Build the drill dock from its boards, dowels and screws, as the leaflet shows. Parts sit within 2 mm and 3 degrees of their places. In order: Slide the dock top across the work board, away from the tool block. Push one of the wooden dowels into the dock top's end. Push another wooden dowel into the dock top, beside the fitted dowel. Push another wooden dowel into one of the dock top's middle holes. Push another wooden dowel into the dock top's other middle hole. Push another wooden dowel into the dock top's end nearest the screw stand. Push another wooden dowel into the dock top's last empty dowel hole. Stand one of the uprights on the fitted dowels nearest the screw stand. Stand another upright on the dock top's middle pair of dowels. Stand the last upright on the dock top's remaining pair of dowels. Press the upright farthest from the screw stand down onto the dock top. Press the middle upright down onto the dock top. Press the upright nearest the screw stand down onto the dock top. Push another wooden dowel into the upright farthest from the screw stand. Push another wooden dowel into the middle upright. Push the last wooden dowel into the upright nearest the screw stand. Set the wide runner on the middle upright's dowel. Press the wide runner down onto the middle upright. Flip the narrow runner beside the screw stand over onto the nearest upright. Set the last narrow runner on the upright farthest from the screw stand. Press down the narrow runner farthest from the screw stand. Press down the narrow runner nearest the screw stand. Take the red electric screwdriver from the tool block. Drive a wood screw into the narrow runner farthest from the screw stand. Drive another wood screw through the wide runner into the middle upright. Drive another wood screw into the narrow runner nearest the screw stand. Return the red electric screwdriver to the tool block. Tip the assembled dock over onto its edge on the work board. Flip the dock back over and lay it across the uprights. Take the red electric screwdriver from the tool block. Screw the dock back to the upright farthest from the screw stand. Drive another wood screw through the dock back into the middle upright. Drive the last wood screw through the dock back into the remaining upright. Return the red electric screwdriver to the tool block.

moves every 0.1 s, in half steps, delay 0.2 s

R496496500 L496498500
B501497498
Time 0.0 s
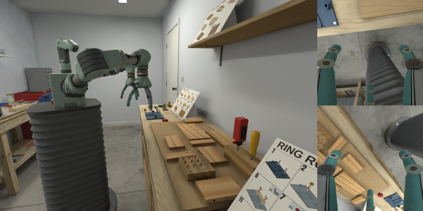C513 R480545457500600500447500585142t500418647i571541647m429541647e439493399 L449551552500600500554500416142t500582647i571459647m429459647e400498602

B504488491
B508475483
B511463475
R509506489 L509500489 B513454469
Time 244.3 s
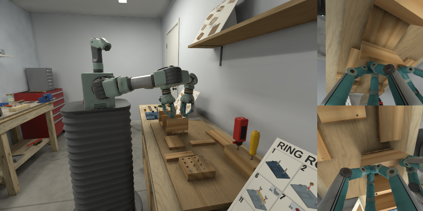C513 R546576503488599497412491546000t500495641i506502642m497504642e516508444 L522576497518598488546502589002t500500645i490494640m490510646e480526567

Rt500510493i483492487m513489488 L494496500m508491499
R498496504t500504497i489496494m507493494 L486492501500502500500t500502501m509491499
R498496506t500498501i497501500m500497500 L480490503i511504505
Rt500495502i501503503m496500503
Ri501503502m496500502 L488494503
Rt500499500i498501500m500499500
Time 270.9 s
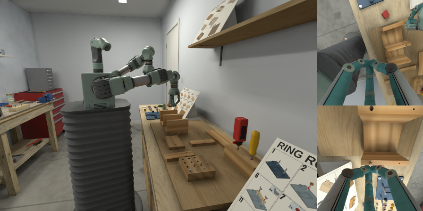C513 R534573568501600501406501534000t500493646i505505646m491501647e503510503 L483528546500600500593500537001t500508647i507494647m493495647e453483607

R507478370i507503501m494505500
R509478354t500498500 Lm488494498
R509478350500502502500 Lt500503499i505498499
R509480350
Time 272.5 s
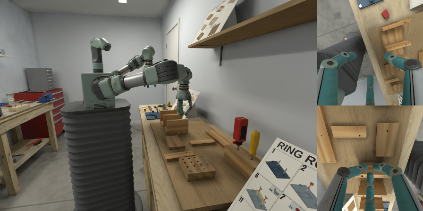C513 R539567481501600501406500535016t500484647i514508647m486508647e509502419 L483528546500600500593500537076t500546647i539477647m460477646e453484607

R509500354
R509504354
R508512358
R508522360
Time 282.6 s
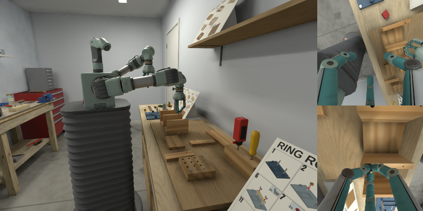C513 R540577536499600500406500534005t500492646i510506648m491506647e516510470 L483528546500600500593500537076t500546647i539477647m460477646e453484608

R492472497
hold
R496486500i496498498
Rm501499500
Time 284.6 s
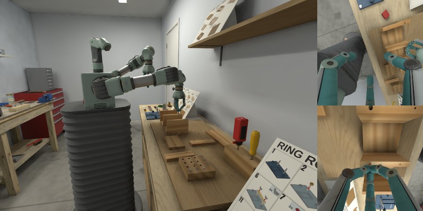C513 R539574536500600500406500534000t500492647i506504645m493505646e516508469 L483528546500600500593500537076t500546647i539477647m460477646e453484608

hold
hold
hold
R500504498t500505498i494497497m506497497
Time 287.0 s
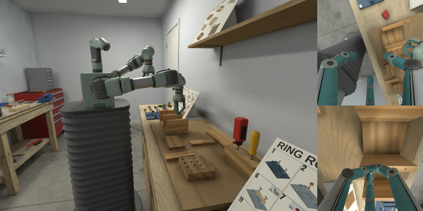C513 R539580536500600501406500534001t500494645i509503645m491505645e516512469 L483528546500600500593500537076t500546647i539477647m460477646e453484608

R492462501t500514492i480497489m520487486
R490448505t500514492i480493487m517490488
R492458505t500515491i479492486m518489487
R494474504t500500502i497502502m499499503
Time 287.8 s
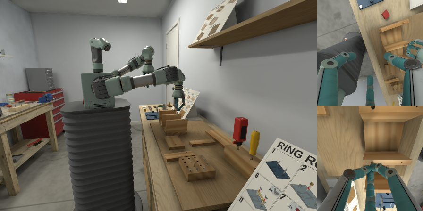C513 R539573537501600501406500534000t500494648i509502648m493505647e516507469 L483528546500600500593500537076t500546647i539477647m460477646e453483608

Rt500518489i476488483m521487484
Rt500511493i485493490m512491491
Rt500504498i493498497m503497498
R498496500t500503498i495499497m502497498
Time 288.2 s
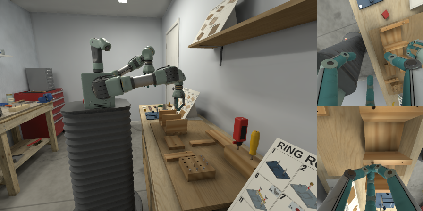C513 R539573537500600501406500535000t500495647i507502647m496505646e516507469 L483528546500600500593500537076t500546647i539477647m460477646e453483608

Ri494499497m503497498
Ri494499497
hold
Rt500503498
Rm503497498
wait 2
R498494478t500502498i496500497m502498498
R498488452t500496499i501503499m498501499
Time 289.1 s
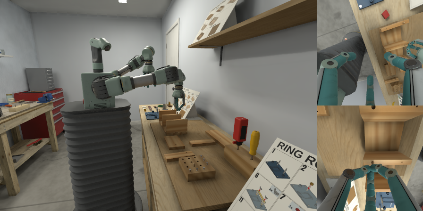C513 R539573537500600501406500535000t500494647i508504647m494505647e516507469 L483528546500600500593500537076t500546647i539477647m460477646e453483608

R500482414t500490500i506506500m493504500
R500476386t500489500i507506500m491505500
R500476366m493503501
R498476359t500498500i503501500
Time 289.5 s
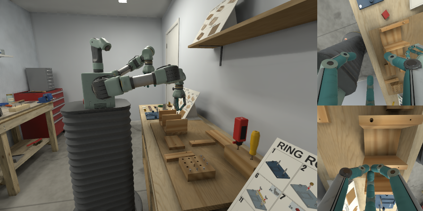C513 R539571529501600501406500535010t500487646i511507646m490507646e516506463 L483528547500600500593500537076t500546647i539477647m460477646e453484608

R498478358
R498482358
R498486358i500499500m500499500
R498490358i499499500
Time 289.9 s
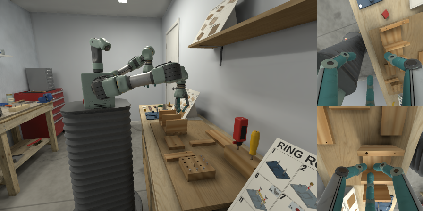C513 R539568507501600501406500535019t500483646i515509646m485509647e515503442 L483528546500600500593500537076t500546647i539477647m460477646e453484608

R498492358t500501500m501499500
R500494358
R498496358
R498498358
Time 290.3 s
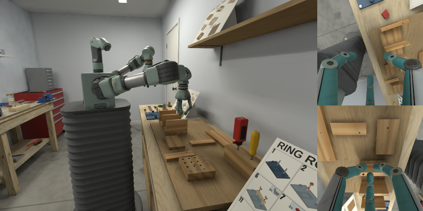C513 R539567483501600501406500535017t500483646i514508646m486508647e510503421 L483528546500600500593500537076t500546647i539477647m460477646e453484608

R498498359
R500498360498500500500
R498500359
R498504359
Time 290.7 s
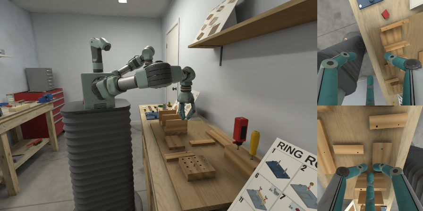C513 R539567460501600502406500535017t500484646i514508646m486508647e500505403 L483528546500600500593500537076t500546647i539477647m460477646e453484608

R498512363
R498524365
R499534370
R499546372
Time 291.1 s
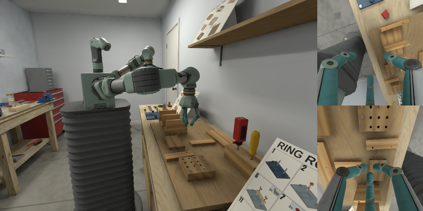C513 R539568438501600501406500534017t500484646i514508646m486508647e489509389 L483528546500600500593500537076t500546647i539477647m460477646e453484608

R499554374
R499562376
R499566380498500500500
R498568390
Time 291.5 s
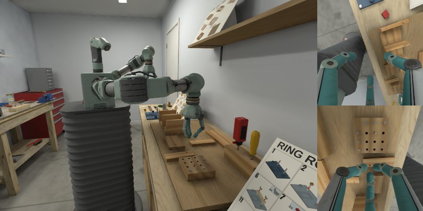C513 R539576417500600501406500534017t500484646i514508646m486508647e479515380 L483528546500600500593500537076t500546647i539477647m460477646e453484608

R496574413
R496574442
R498556470
hold
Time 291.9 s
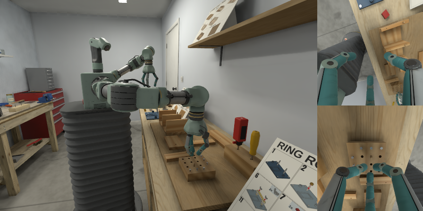C513 R538588400500600501406500534017t500484646i514508646m486508647e473521375 L483528546500600500593500537076t500546647i539477647m460477646e453484608

hold
hold
hold
hold
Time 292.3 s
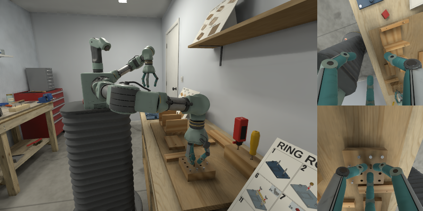C513 R539594397500600500406500534017t500484646i514508646m486508647e472522375 L483528546500600500593500537076t500546647i539477647m460477646e453484608

hold
R496496502
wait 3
R496504504
R496512504498498502500
R494520504
R496520504
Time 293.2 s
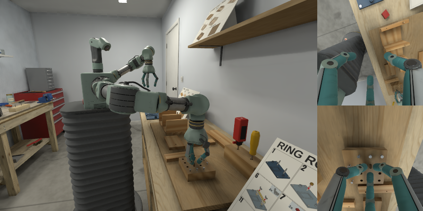C513 R538594398500600500406500534017t500484646i514508646m486508647e472522375 L483528546500600500593500537076t500546647i539477647m460477646e453484608

hold
hold
hold
hold
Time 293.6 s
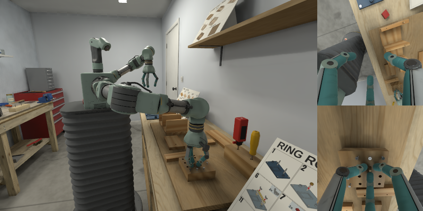C513 R538597398499600500406499534017t500484646i514508646m486508647e473523375 L483528546500600500593500537076t500546647i539477647m460477646e453484608

Rt500503500i497498500m504498500
Rt500504500i496498500m505497500
Ri496498500m505497500
Rt500504501i496497500m505497500
Rt500504501i496497500m505497500
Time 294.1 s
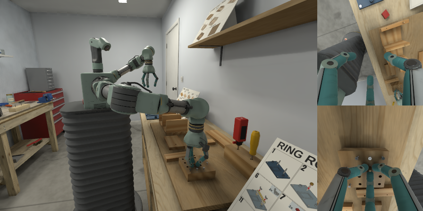C513 R538597398499600500406500534010t500487646i511507647m490506647e473523375 L483528546500600500593500537076t500546647i539477647m460477646e453484608

Rt500502500i496497500m503498499
Rt500502498i497498498m504498497
hold
R498496500
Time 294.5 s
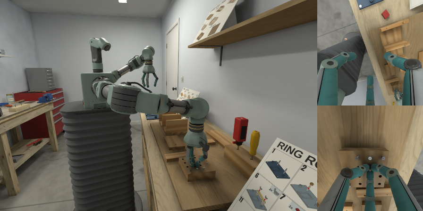C513 R538597398499600500406500534005t500489648i509505648m492504648e473523375 L483528546500600500593500537076t500546647i539477647m460477646e453484608

R498482500i497499498m503499499
R496464502
R496440504
R495424512
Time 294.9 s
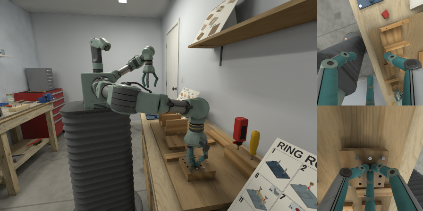C513 R538596398499600500406500534005t500489646i509505647m492505647e473523375 L483528546500600500593500537076t500546647i539477647m460477646e453484608

R499426542e513478511
R500438578e529472520
R502454614500500500500e548464534
R502464633e561464545
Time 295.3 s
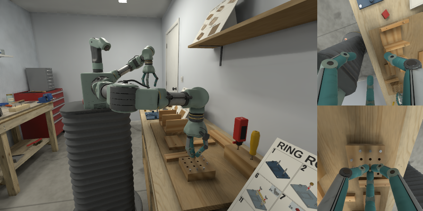C513 R538586401500600500406500534005t500489646i509506647m492505647e472521375 L483528546500600500593500537076t500546647i539477647m460477646e453484608

R502470641e564464551
R500472642e570464559
R499472644
R499474644m503498498
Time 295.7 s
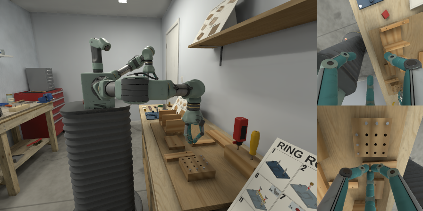C513 R540581421500600499406500534005t500489646i509506647m492505647e480516380 L483528546500600500593500537076t500546647i539477647m460477646e453484608

R501474644
R501474644
R501474644
R499474644
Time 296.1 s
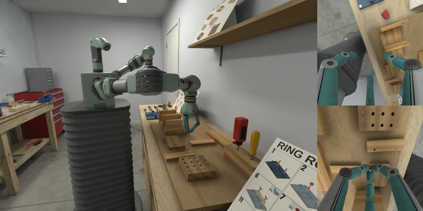C513 R541577444500600499406500534005t500489646i509505647m492504647e492511391 L483528546500600500593500537076t500546647i539477647m460477646e453484608

R499474644
R499472644502500498500e558476613
R501472644
R501472644
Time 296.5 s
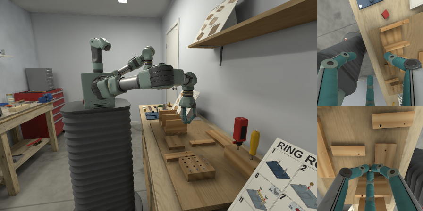C513 R542573467500600499406500534005t500489646i509505646m492504647e503507406 L483528546500600500593500537076t500546647i539477647m460477646e453484608

R502472642
R500478636
R500498612
R498520582
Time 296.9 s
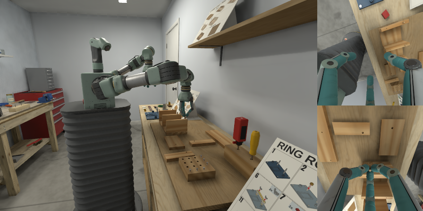C513 R543569490500600500406500534005t500489646i509505646m492504647e511503425 L483528546500600500593500537076t500546647i539477647m460477646e453484608

R499524546
hold
hold
hold
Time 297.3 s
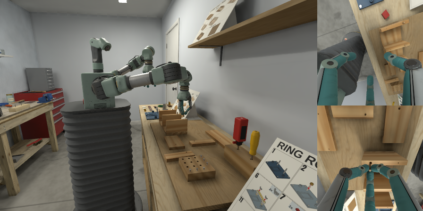C513 R543571503500600500406500534005t500489646i509505646m492504647e515504438 L483528546500600500593500537076t500546647i539477647m460477646e453483608

R496498500
hold
hold
R494508502
R492516501
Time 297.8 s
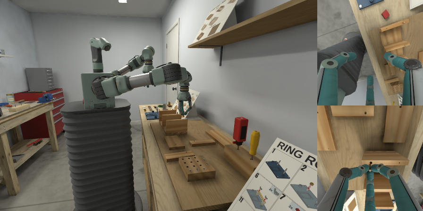C513 R543572504500600500406500534005t500489646i509505646m492504647e515505439 L483528546500600500593500537076t500546647i539477647m460477646e453483608

R492522501
R494522500
R496516500
R496510500
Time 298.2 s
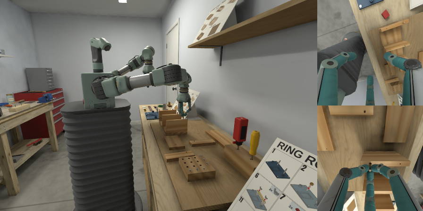C513 R543575504500600500406500534005t500489646i509505646m492504647e515506439 L483528546500600500593500537076t500546647i539477647m460477646e453484608

R492504499
R488502497
hold
Ri499498500m502498499
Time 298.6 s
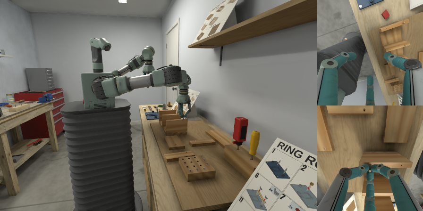C513 R542576504501600500406500534005t500488646i509505646m492504647e516507439 L483528546500600500593500537076t500546647i539477647m460477646e453484608

hold
hold
hold
hold
